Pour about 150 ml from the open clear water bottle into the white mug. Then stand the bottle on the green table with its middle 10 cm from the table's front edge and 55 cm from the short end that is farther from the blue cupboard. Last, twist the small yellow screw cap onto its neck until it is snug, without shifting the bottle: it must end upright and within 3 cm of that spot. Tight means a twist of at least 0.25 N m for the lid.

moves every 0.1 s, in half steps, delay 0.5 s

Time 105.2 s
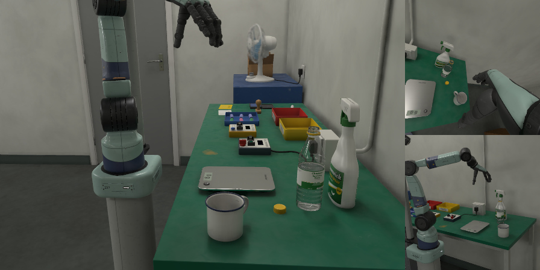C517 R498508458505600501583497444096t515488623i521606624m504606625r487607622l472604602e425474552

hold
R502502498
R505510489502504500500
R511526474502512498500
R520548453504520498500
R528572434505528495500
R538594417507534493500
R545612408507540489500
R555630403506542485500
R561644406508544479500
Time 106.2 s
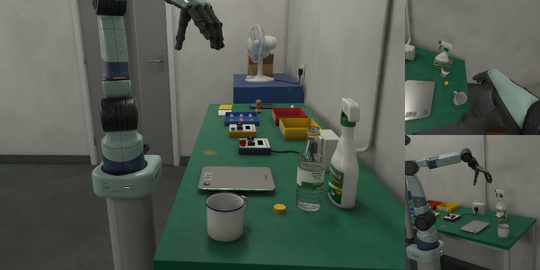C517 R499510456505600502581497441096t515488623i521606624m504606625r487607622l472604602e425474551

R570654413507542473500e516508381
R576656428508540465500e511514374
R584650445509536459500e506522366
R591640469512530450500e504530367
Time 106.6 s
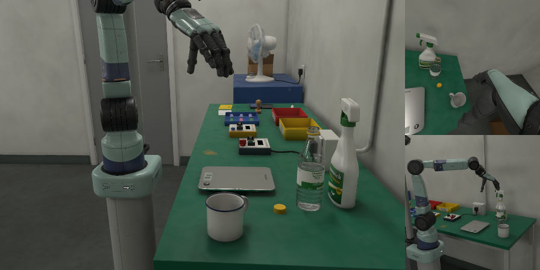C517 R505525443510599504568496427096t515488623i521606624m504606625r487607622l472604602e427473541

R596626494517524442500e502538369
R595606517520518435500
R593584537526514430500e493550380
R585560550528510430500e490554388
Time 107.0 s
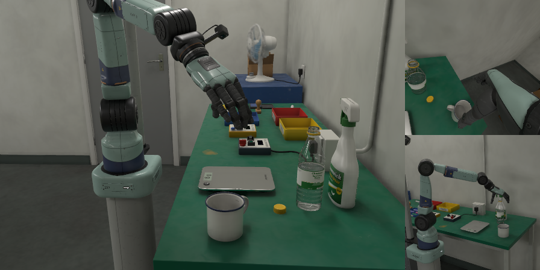C517 R517550429526597505548492413096t515488623i521606624m504606625r487607622l472604602e430474522

R576536561532504432500e490556399
R562518565532500436500e487554411
R550502562531498442500e487550425
R537494556528498450500e489544439
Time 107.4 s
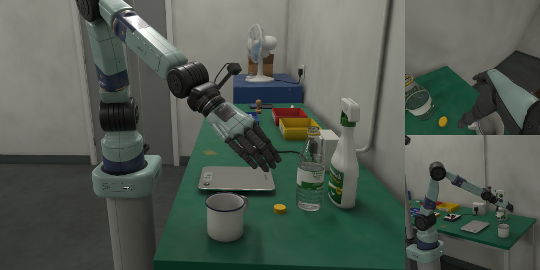C517 R533569428555583508533488406096t515488623i521606624m504606625r487607622l472604602e431479501

R526490545523498461500e490536453
R516490532517498472500e492526467
Re496516480
hold
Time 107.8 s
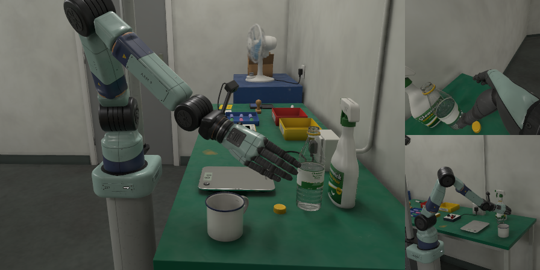C517 R546574437582555518526493404096t515488623i521606624m504606625r487607622l472604602e429488484

R500500502502500498500
hold
R500500500
hold
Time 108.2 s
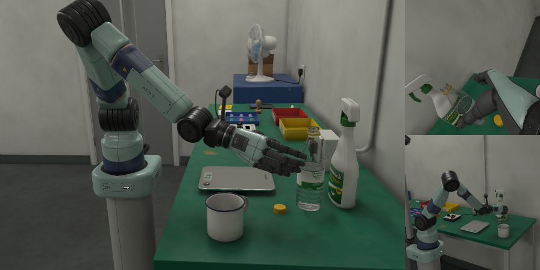C517 R551572445591532525526500404096t515488623i521606624m504606625r487607622l472604602e427494475

R504502500500500498500t500506501i500494501m500493500r500493500l500495503
R519516504503500490500t500504501i500498501m500499500r500494500l500496502
R539532507506500479500t500517504i500491503m500494501r500492500l500494503
R562552511508500469500t500505500i500494500m500495500
R576564513512500462500i500496500m500496500
R585568516512500462500i500500498m500496499
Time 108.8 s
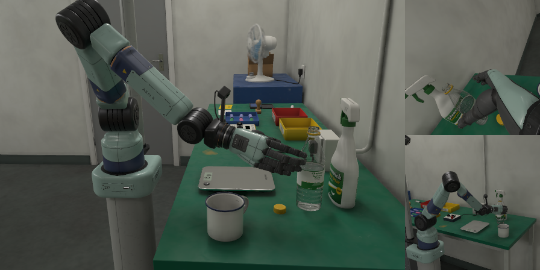C517 R551572445592531525526500404096t515488623i521605624m504606625r487606622l472604602e427495474

R585564518510500467500t500506501i500498501m500497500l500502499
R577550519505500477500t500519501i500490501m500493500
R566538516t500499500i500500499m500499500
R550524514i500503499m500501500
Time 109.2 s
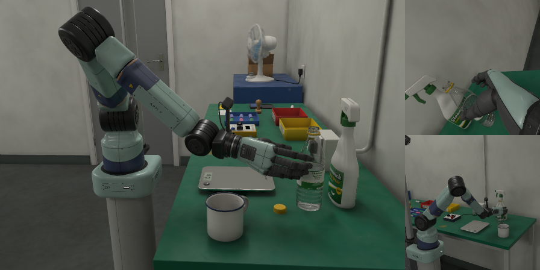C517 R558576446595519526527500404082t515500626i521595626m504599626r488597622l472595607e431502467

R537516510t500488498m500503500
R521510506t500495499
R510506503
R504502503502500500500l499503499
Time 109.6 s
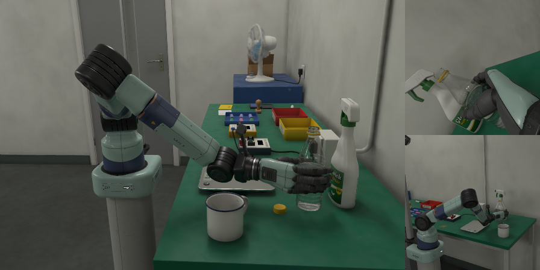C517 R573586449596501527527500404068t515509626i521590626m504593625r488597622l473595607e445526452

R502500502
Rl499503499
hold
Rt500501500i500495500m500494500r500494500l500495502
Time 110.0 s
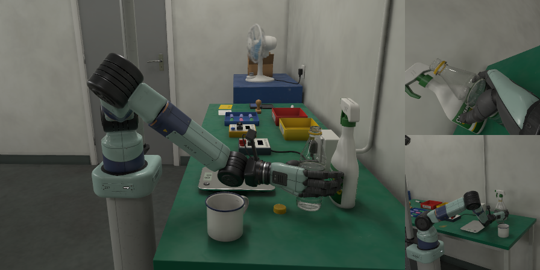C517 R577588450596500527527499404084t515497624i521596626m504596625r488597622l473595607e449529451

Ri500489500m500488500r500488500l500489503
Ri500489500m500488500r500488500l500494502
Ri500489500m500488500r500488500l500505498
Ri500489500m500488500r500488500
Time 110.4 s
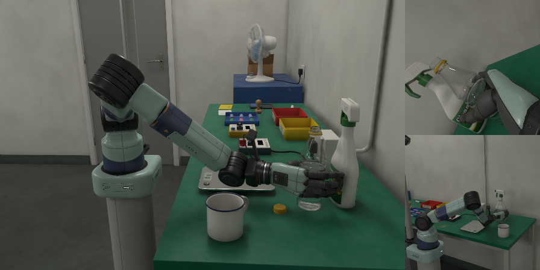C517 R578588451596500527527500404084t515497624i521596626m504596625r488597622l472598606e450529451

Ri500488500m500488500r500488500
Ri500488500m500488500r500488500
Ri500487500m500488500r500488500
Rt500503501i500493500m500494500r500494500l499500500
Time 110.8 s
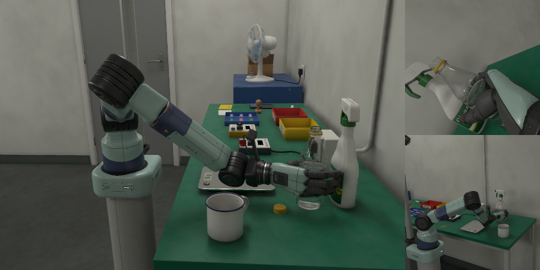C517 R578588451596500527527500404073t516497624i521585626m504584625r488585622l473588610e450529451

Rt500510501i500500499m500502499l500499500
Rt500518501i500499498m500503499
Rt500519501i500496498m500501499l500498501
Rt500512500i500493498l500497501
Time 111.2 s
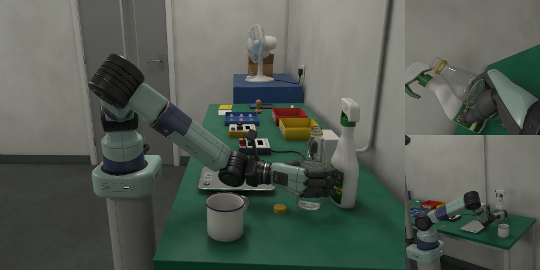C517 R578588451596500527527500404057t515497624i521570626m504569626r488569622l473596607e450529451

Rt500512499i499488498m500493499r500495500l500497501
Rt500512498i499487498m500492499r500493500l500497501
Rt500511498m500493499r500493500l500498501
Ri500492499l500499500
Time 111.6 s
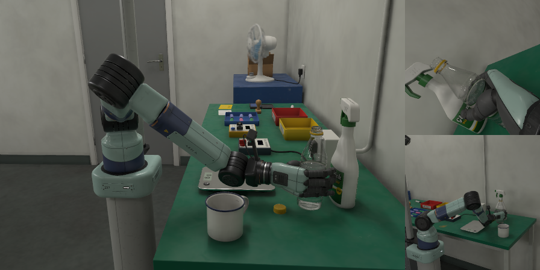C517 R578588451596500527527500404043t516508625i521566624m504567625r488565622l473592608e450529451

Ri500493498l500501500
Ri500492498
R500488500
R498464498
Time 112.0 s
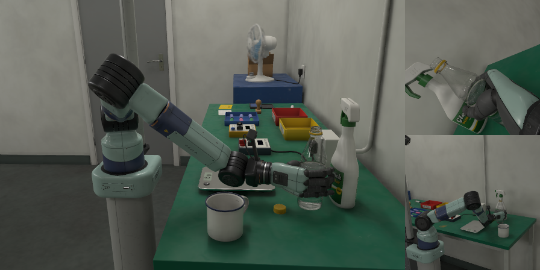C517 R578588451596500527527500404030t515515624i520560624m504560624r488560622l472589609e450529451

R491430495498500500500
R478398489498500502500e456410540
R455386475495500505500
R429394460493500509500
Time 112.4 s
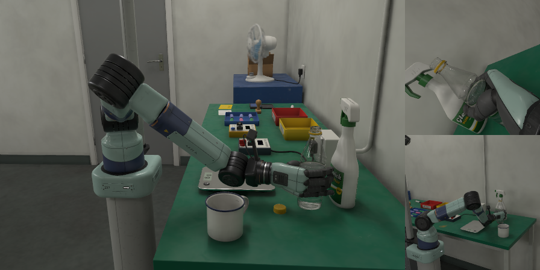C517 R578588451596500527527500404027t515517623i521559624m504558623r488557622l472588610e450529451

R405418449491500511500
R388444439490500513500
R379466434490500513500
R375480431490500515500
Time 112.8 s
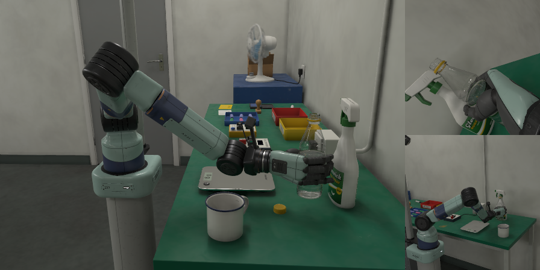C517 R576577449596500527527500404027t514517623i521559624m504558623r488557622l472589609e447522454

R375484431490500515500t503508500i500494498
R375486431488500516500e383490532
R375484431488500514500
R375484431488500514500
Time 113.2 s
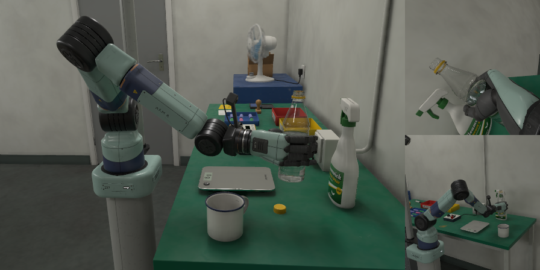C517 R560564441596507526527497404027t514517623i521559624m504558623r488557622l472589609e431508462

R373486431490502513500
R373486431490502513500e377536531
R373488431488502516500e391532535
R375492431486500518500e425506545
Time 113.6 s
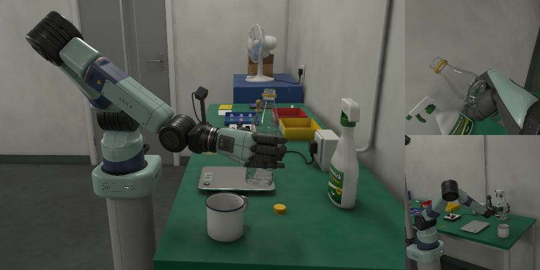C517 R540562430595517525527493404027t515517624i521559624m504558623r488557622l472589609e411504467

R381510434483500524500
R394534440478500531500
R416558454474500537500
R440578467471500540500
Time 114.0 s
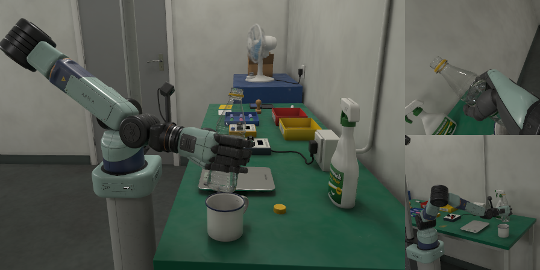C517 R517560417594526523527489404027t515517624i521559624m504558623r488557622l472589609e387509473

R463588480471500540500e492516487
R480592488471500540500e481538474
R489588493474500535500i499495499r500499499
R494578497476500533500
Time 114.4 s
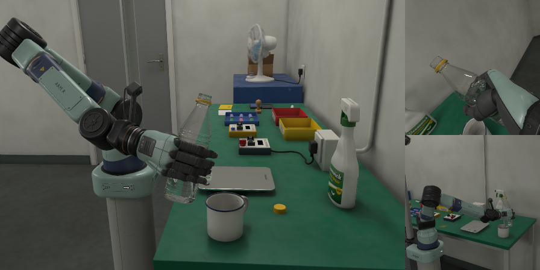C517 R500563408590539520528483406027t516517624i521559624m504558623r488557622l472589609e382507479

R496564498481500526500t501509499r500497499
R496548500485500522500
R498532500
R498516500495500509500
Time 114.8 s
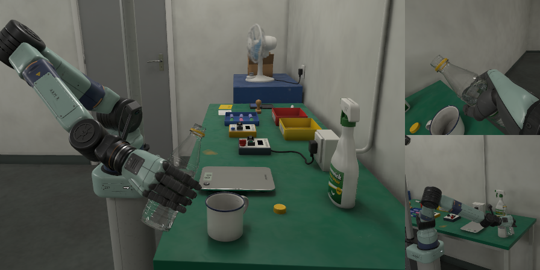C517 R494578404579560511532475409027t516516624i521559624m504558623r488557622l472589609e381508478

R500506500
Rt499508500i500494499
hold
hold
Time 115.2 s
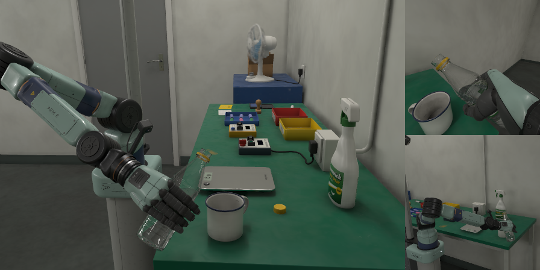C517 R493589403570572504536470412026t516517623i520560624m504558623r488556621l472589609e374520473

R496500497495502513500
R493502491491506523500
R493506491484506530500
R495512495480504531500
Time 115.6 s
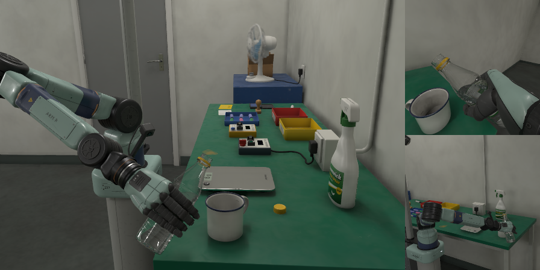C517 R492591403568573504537470412027t516517623i521560624m504558623r488556621l472589609e371525472

R496516498478502531500
R498520498478500531500
R495520495477500529500
R491522493477500529500
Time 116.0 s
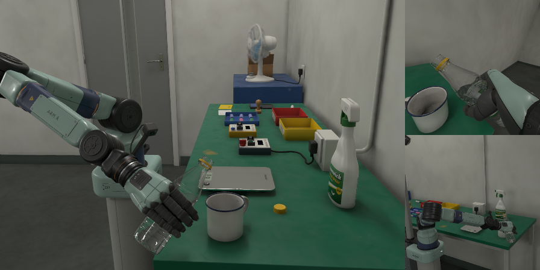C517 R492591402563578500538470412028t515516624i521560625m504558623r488556621l472589609e371525472

R489518493477500529500
R489510493478500531500
R491496493478500531500
R491484493479500529500
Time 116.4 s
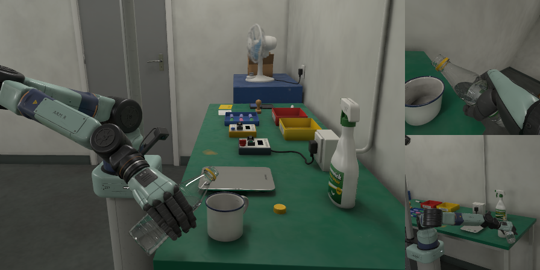C517 R490595401549587490542467416028t515516624i521560625m504558623r488556621l472589609e369533470

R496482497485500522500t501515498i500488497m500495500
R496486498490500515500
R498490500493500511500
R498492500t501515498i499488497m500497500
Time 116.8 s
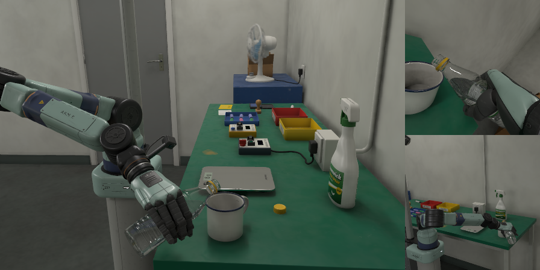C517 R488598400534592479548463420028t515516624i521560625m504558623r488556621l472589609e371534468

R500492500497500506500
R500492500497500506500
R500492500497500506500t501515499i499487497m500498500
R500492500497500504500
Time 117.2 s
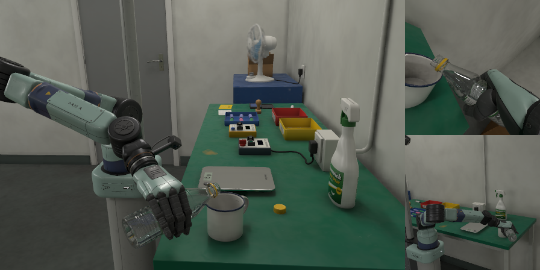C517 R487595399523593471552463423023t515518623i522559625m504554623r488556621l472589609e374528468

R500492500497500504500
R500492500497500504500t501517498i498485496m500498500
R498492500497500504500
R498494500497500504500
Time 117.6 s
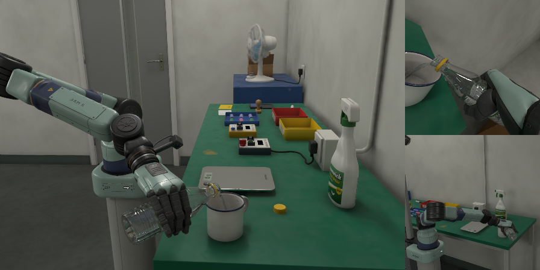C517 R487594399520593469554463424021t515519623i522559625m504551623r488556621l472589609e375526469

R500494500497500504500t502518497i499484495
R500494500497500504500
R500494500
R500494500498500504500
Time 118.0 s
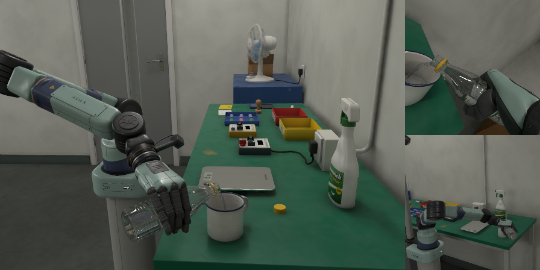C517 R487593398518593467555463425022t515518623i521560627m504549624r488555621l472589609e376524469

R500494500498500504500
hold
R498496500498500502500
R498496500498500502500
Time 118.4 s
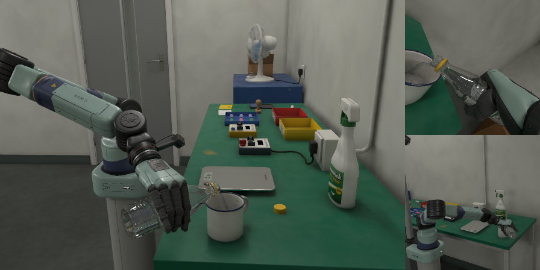C517 R486593398516592465555462426019t515520623i522559626m504548623r488555621l472589609e377523469

hold
R500496500498500502500
hold
hold
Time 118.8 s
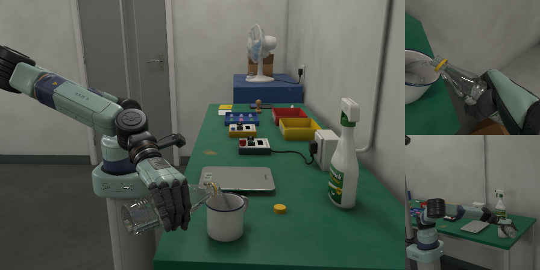C517 R486592398514592464556463426018t515520623i522559626m504548623r488555621l472589609e378522469

hold
hold
R500498500
R500498500500500502500
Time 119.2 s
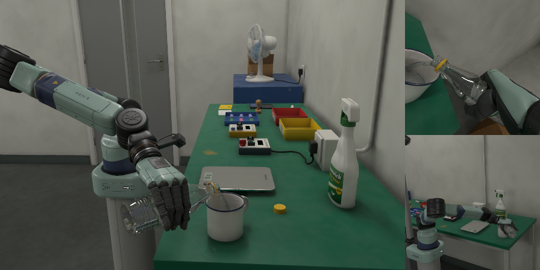C517 R486592398513592463556463426018t515520623i522559626m504548623r488555621l472589609e378521470

R500496500498500502500
hold
hold
hold
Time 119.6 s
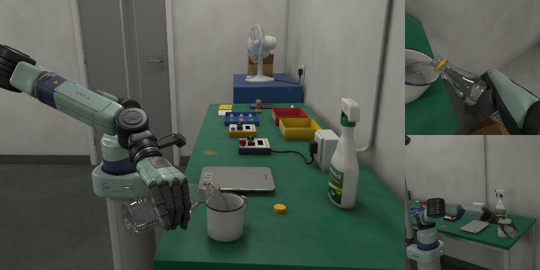C517 R486592398513592463557463427018t515520623i522559626m504548623r488555621l472589609e378521470

hold
hold
R500498500
R500500500
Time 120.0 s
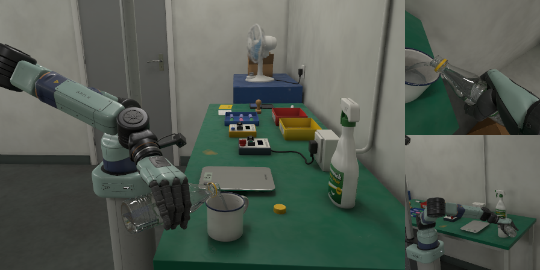C517 R486591398512592462557462427018t515520623i522559626m504548623r488555621l472589609e378521470

R500506500505500495500
R500514502511500489500
R500524502517502478500
R502530504521502471500
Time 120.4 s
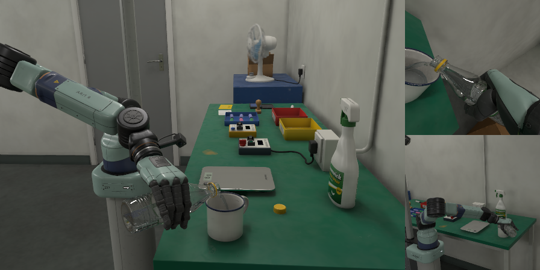C517 R486591398512592462557462427018t515520623i522559626m504548623r488555621l472589609e378521470

R507534505524500467500
R509530505524500467500
R507516505523500471500
R507500505517500476500
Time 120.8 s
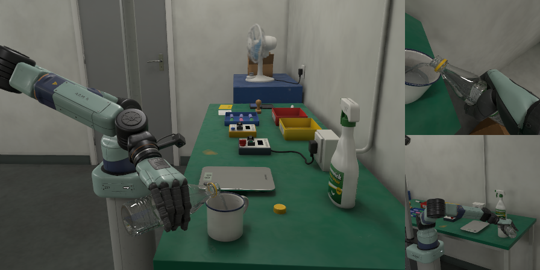C517 R486593398515593465556463426018t515520623i522559626m504548623r488555621l472589609e378522469

R504492503510500485500
hold
hold
hold
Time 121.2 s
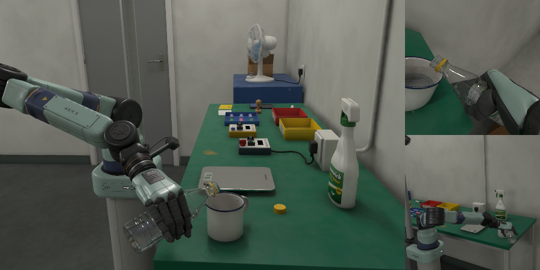C517 R488598399532592477548464421018t515520623i522559626m504548623r488555621l472589609e372531468

hold
hold
hold
hold
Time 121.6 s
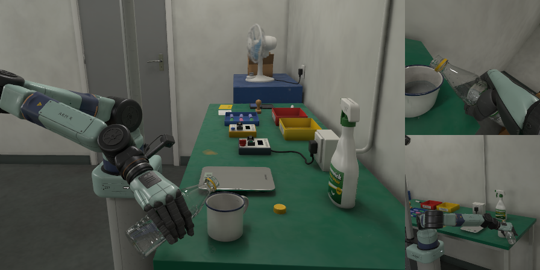C517 R489597400540590483545464418018t515520623i522559626m504548623r488555621l472589609e370535468

hold
hold
hold
hold
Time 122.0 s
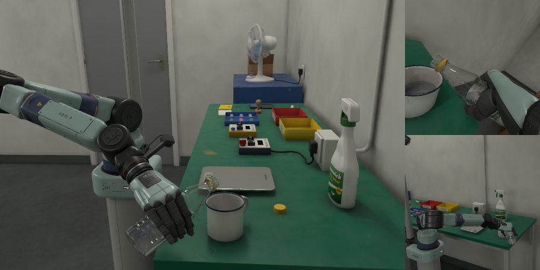C517 R489597400540590483545464418018t515520623i522558626m504548623r488555621l472589609e370535468

hold
hold
hold
hold
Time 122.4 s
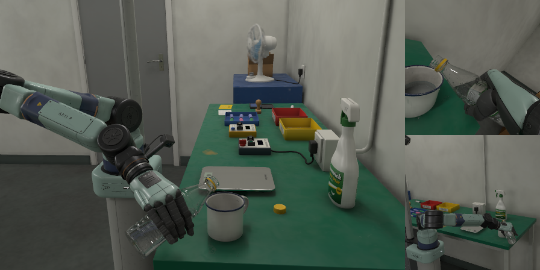C517 R489597400540590483545464418018t515520623i522558626m504548623r488555621l472589609e370535468

hold
hold
hold
hold
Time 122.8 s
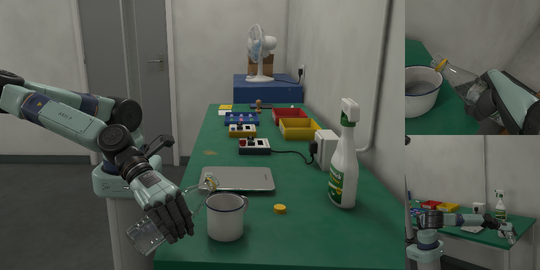C517 R489597400540590483545464418018t515520623i522558626m504548623r488555621l472589609e370535468

hold
hold
hold
hold
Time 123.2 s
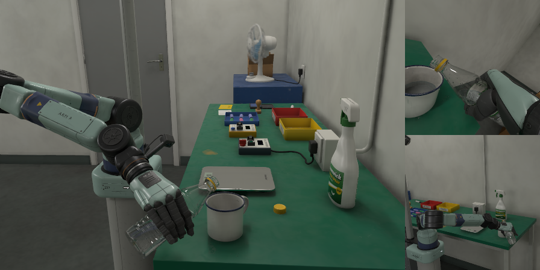C517 R489597400540590483545464418018t515520623i522558626m504548623r488555621l472589609e370535468

hold
hold
hold
hold
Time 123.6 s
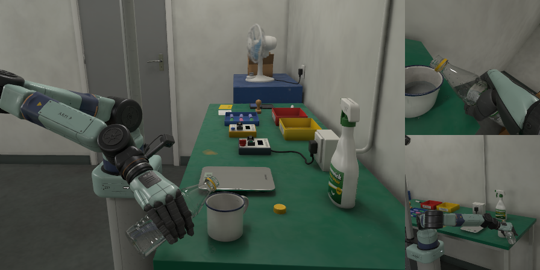C517 R489597400540590483545464418018t515520623i522558626m504548623r488555621l472589609e370535468

hold
hold
hold
hold
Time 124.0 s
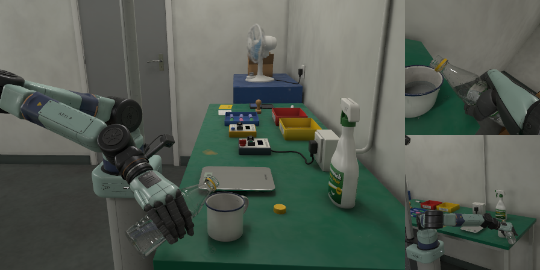C517 R489597400540590483545464418018t515520623i522558626m504548623r488555621l472589609e370535468

hold
hold
hold
hold
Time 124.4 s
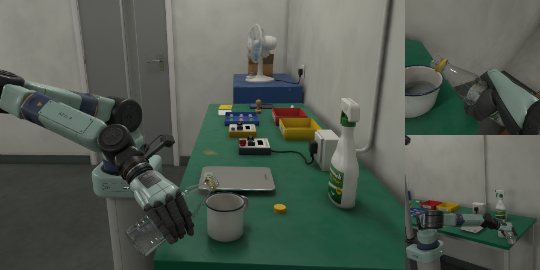C517 R489597400540590483545464418018t515520623i522558626m504548623r488555621l472589609e370535468

hold
hold
hold
hold
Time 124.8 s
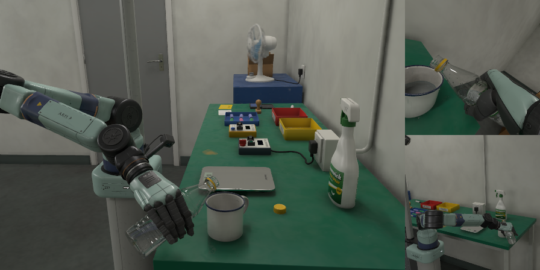C517 R489597400540590483545464418018t515520623i522558626m504548623r488555621l472589609e370535468

hold
hold
hold
hold
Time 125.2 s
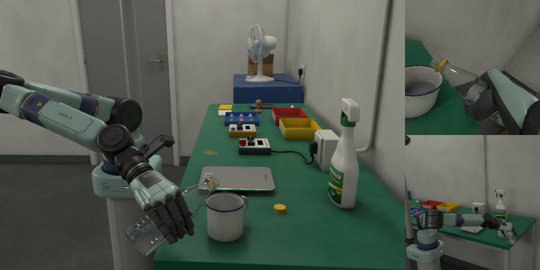C517 R489597400540590483545464418018t515520623i522558626m504548623r488555621l472589609e370535468

hold
hold
hold
hold
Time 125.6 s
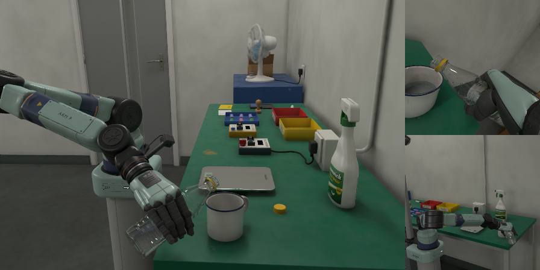C517 R489597400540590483545464418018t515520623i522558626m504548623r488555621l472589609e370535468

hold
hold
hold
hold
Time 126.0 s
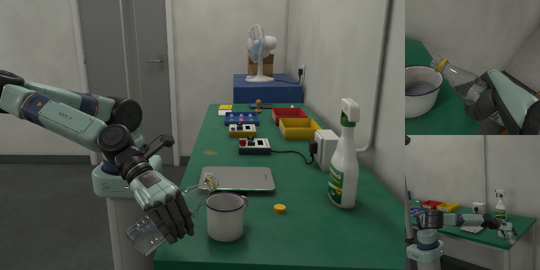C517 R489597400540590483545464418018t515520623i522558626m504548623r488555621l472589609e370535468

hold
hold
hold
hold
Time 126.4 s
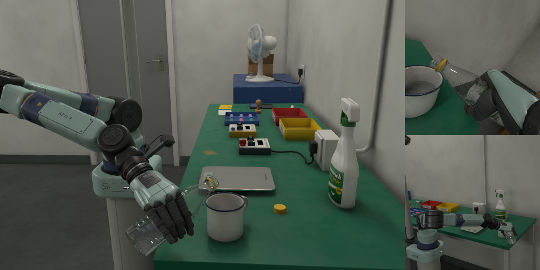C517 R489597400540590483545464418018t515520623i522558626m504548623r488555621l472589609e370535468

hold
hold
hold
hold
